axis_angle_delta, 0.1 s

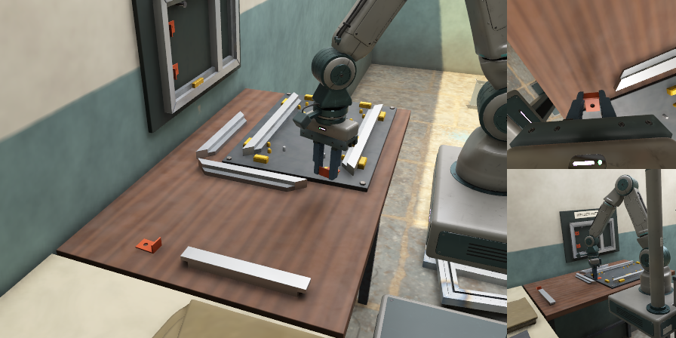R 394 141 72, 0 0 -100, 93 -36 0, 27. Camera 221 1032 588, 31 -81 -50, -94 -35 -1

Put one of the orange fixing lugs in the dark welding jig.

position: 1.6 -5.7 -0.1; rotation: 0.00 0.00 1.00 8.0; gripper: 0.0
